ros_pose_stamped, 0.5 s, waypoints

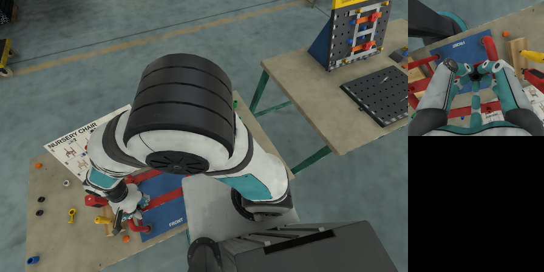R 127 409 272, -19 -4 -98, 86 48 -18, 23, tips 0 -20 144, 18 -6 144, 11 16 144, -12 16 144, -18 -7 144. Base. Head -12 62. Camera 3 176 989, 46 -10 -88, -21 -98 0
pose: {position: {x: 0.1265, y: 0.4094, z: 0.2716}, orientation: {x: -0.506, y: -0.857, z: 0.064, w: 0.072}}
gripper: {position: 0.0229}
thumb: {thumb_x: 0.0000, thumb_y: -0.0197, thumb_z: 0.1440}
index: {index_x: 0.0179, index_y: -0.0060, index_z: 0.1441}
middle: {middle_x: 0.0112, middle_y: 0.0155, middle_z: 0.1439}
ring: {ring_x: -0.0116, ring_y: 0.0156, ring_z: 0.1436}
little: {little_x: -0.0182, little_y: -0.0066, little_z: 0.1444}
base: {forward: 0.0000, left: 0.0000, turn_left: 0.000}
head: {pan: -0.210, tilt: 1.082}

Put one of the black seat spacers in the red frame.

pose: {position: {x: 0.1227, y: 0.4087, z: 0.2666}, orientation: {x: -0.508, y: -0.861, z: 0.021, w: 0.023}}
gripper: {position: 0.0083}
thumb: {thumb_x: 0.0000, thumb_y: -0.0161, thumb_z: 0.1418}
index: {index_x: 0.0083, index_y: -0.0032, index_z: 0.1388}
middle: {middle_x: 0.0054, middle_y: 0.0074, middle_z: 0.1389}
ring: {ring_x: -0.0060, ring_y: 0.0096, ring_z: 0.1393}
little: {little_x: -0.0083, little_y: -0.0006, little_z: 0.1384}
base: {forward: 0.0003, left: -0.0001, turn_left: 0.000}
head: {pan: -0.208, tilt: 1.082}
